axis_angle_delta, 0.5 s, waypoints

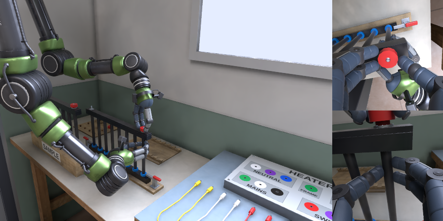R 449 -123 175, 82 57 0, 57 -82 0, 8, tips 0 -12 145, 12 13 146, -12 12 145. L 453 -119 252, -1 1 -100, 18 -98 -1, 25, tips 0 22 144, 12 -21 146, -12 -19 146. Base. Camera 233 -933 619, 34 88 -34, 94 -34 3

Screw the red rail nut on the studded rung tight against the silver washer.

right position: 0.0 0.0 -0.1; gripper: 0.0; thumb: 0.0 2.2 -1.1; index: 0.0 -1.7 -0.8; middle: 0.0 -1.9 -0.9
left position: 0.1 -0.2 0.0; rotation: -0.01 -0.03 1.00 21.7; thumb: 0.0 -0.2 0.0; index: 0.0 0.0 0.0; middle: 0.0 -0.2 0.0
base: 0.0 0.0 0.0
